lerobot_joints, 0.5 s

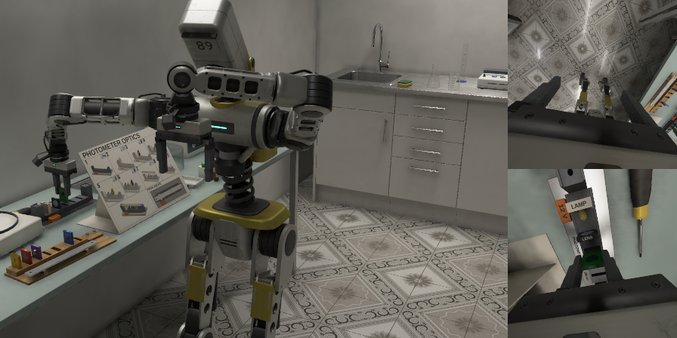R joints 99 60 115 76 76 59 50, 32 -690 886, 0 0 -100, -2 -100 0, 35. L joints 124 29 -101 86 -61 98 -124, 449 126 1216, 0 0 -100, 0 -100 0, 110. Torso joints 471. Base. Camera 1479 832 1639, -84 -44 -32, -46 89 0
{"right_j1.pos": 99.1, "right_j2.pos": 60.0, "right_j3.pos": 115.3, "right_j4.pos": 76.3, "right_j5.pos": 76.4, "right_j6.pos": 59.1, "right_j7.pos": 49.7, "right_grip.pos": 32, "left_j1.pos": 124.3, "left_j2.pos": 29.3, "left_j3.pos": -101.3, "left_j4.pos": 86.0, "left_j5.pos": -60.8, "left_j6.pos": 98.1, "left_j7.pos": -124.1, "left_grip.pos": 100, "t1.pos": 471.4, "forward.pos": 0.0, "left.pos": 0.0, "turn_left.pos": 0.0}

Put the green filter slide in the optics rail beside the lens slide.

{"right_j1.pos": 98.6, "right_j2.pos": 60.3, "right_j3.pos": 116.8, "right_j4.pos": 76.1, "right_j5.pos": 76.3, "right_j6.pos": 58.1, "right_j7.pos": 49.8, "right_grip.pos": 23, "left_j1.pos": 124.3, "left_j2.pos": 29.3, "left_j3.pos": -101.3, "left_j4.pos": 86.0, "left_j5.pos": -60.8, "left_j6.pos": 98.2, "left_j7.pos": -124.1, "left_grip.pos": 100, "t1.pos": 471.5, "forward.pos": 0.1, "left.pos": 0.0, "turn_left.pos": 0.0}
